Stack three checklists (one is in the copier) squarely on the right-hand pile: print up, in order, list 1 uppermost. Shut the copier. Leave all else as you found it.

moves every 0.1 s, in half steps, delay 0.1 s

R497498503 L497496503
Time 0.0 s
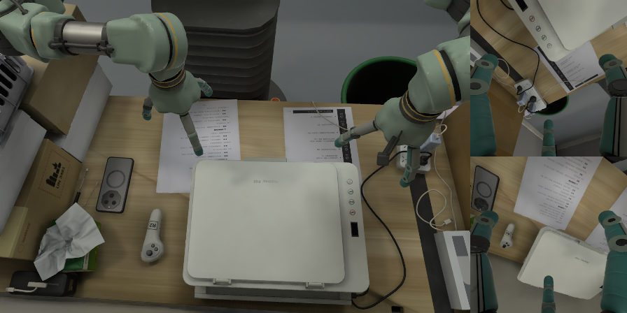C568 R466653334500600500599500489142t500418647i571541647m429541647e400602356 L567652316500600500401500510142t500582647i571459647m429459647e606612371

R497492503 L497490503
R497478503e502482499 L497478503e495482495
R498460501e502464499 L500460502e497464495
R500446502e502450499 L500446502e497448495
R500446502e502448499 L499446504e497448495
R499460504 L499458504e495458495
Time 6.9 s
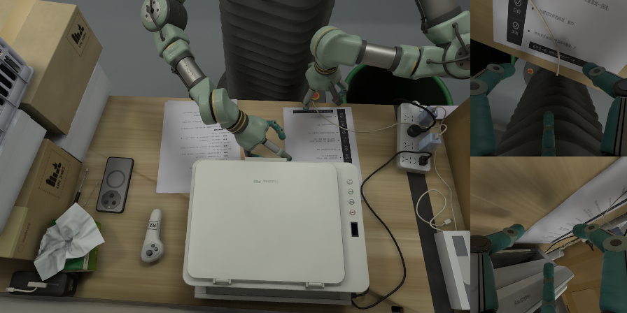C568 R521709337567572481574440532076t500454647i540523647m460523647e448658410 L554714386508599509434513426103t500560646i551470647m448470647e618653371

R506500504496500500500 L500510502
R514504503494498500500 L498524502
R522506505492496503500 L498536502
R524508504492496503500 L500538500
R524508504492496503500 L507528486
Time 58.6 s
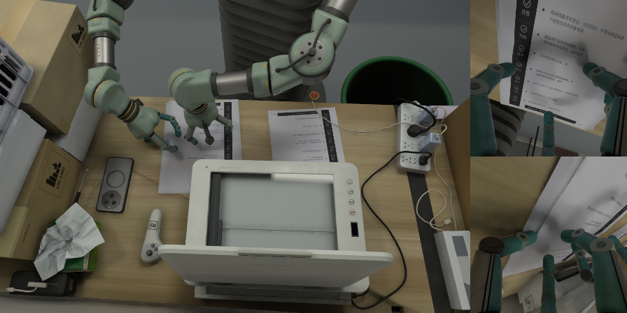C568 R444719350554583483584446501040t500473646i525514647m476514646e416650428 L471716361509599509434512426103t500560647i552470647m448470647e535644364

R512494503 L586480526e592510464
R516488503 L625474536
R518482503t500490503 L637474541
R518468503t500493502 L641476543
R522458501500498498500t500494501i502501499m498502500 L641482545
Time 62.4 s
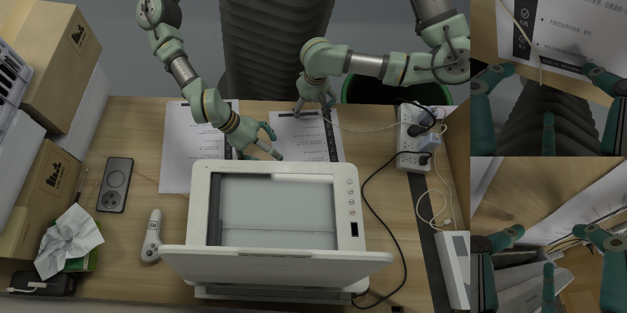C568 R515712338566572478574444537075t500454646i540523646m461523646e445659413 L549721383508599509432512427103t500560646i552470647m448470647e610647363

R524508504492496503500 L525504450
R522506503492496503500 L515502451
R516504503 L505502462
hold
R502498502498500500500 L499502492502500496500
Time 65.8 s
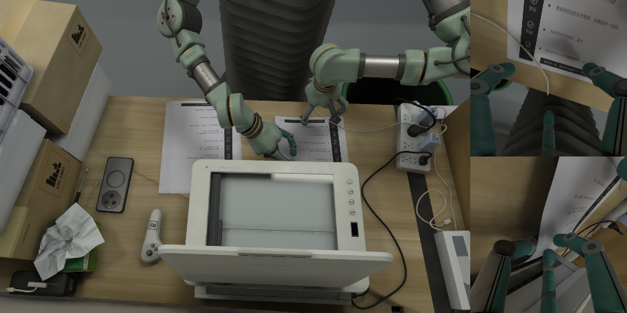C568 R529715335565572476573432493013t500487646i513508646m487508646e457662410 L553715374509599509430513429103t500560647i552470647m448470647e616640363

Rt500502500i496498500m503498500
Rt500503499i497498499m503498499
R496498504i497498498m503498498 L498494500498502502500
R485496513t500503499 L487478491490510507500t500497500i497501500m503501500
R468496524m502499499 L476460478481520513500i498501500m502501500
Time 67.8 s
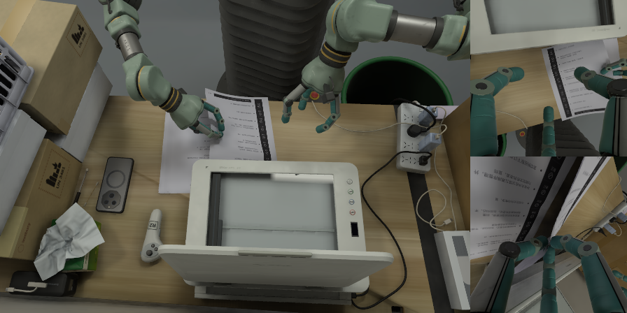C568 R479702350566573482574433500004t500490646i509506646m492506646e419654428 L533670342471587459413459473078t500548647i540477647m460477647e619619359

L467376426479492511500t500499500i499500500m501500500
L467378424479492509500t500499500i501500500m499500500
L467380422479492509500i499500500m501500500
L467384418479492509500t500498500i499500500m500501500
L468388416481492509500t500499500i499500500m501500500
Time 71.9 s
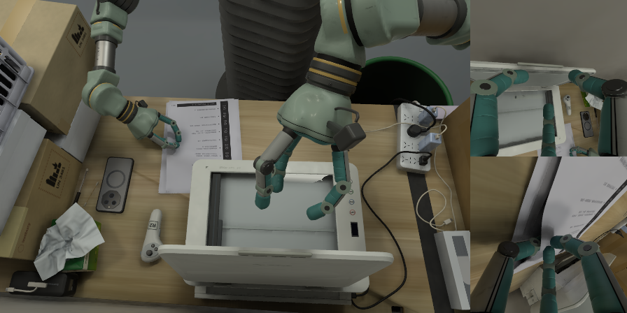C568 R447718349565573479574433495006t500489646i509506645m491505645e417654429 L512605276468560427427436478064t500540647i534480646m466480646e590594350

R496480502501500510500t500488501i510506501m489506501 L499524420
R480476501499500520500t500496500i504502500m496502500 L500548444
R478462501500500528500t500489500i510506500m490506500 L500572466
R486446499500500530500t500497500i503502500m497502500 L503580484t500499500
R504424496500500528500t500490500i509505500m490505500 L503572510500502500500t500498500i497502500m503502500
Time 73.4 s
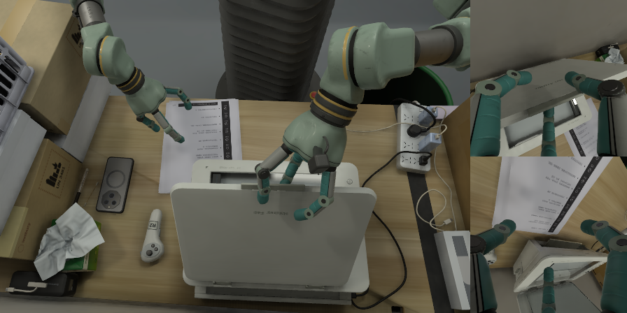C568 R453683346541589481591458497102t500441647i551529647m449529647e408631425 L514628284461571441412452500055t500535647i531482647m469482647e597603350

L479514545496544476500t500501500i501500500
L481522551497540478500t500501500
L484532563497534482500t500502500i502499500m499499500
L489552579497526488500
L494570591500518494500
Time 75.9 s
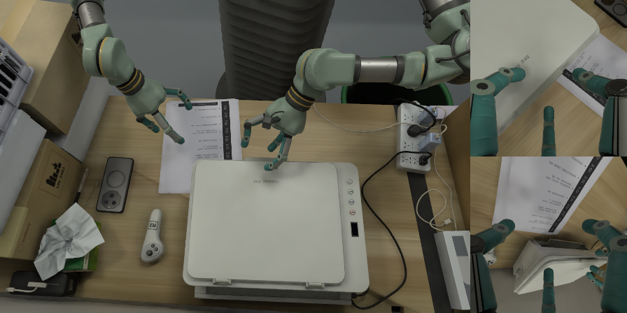C568 R453684346541589481591458497104t500440647i552530647m448530647e409631425 L509681327453577456413468538076t500545647i539477647m458477647e607631356

L493442553
Lt500504500i504498500m499499500
R500498502
hold
hold
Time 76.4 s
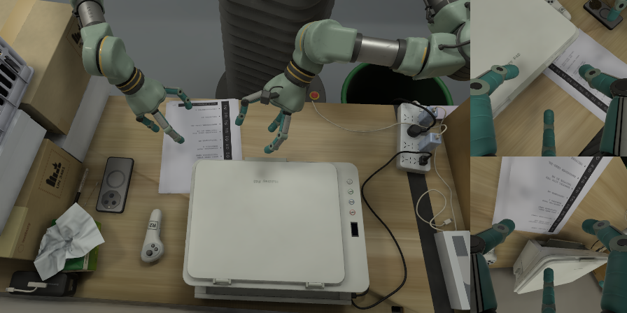C568 R453683346541589481591458497104t500440647i552530647m448530647e409631425 L508673335453577456413468538094t500555647i547473647m452473647e605626354

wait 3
L498496504
hold
hold
L500496502
hold
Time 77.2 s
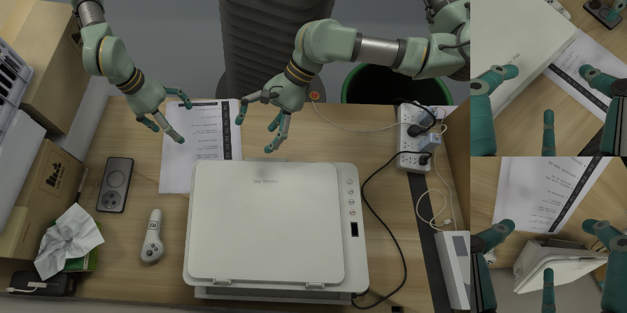C568 R453683346541589481591458497104t500440647i552530647m448530647e409631425 L508673335453577456413468538094t500555647i547473646m452473647e605626354

hold
hold
hold
hold
hold
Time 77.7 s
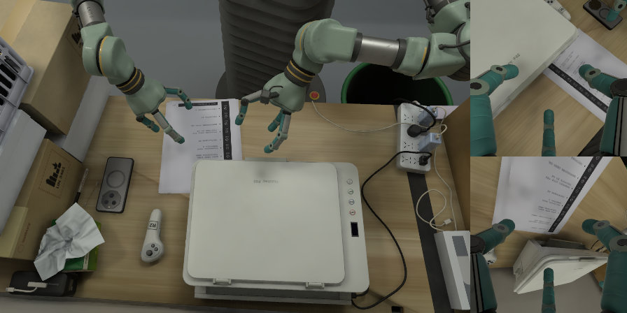C568 R453683346541589481591458497104t500440647i552530647m448530647e409631425 L508673335453577456413468538094t500555647i547473646m452473647e605626354

hold
hold
hold
hold
hold
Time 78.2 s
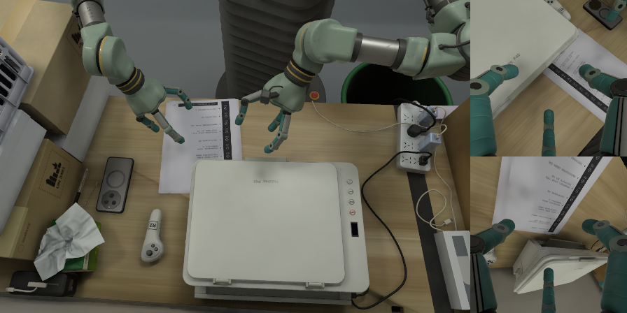C568 R453683346541589481591458497104t500440647i552530647m448530647e409631425 L508673335453577456413468538094t500555647i547473646m452473647e605626354

done
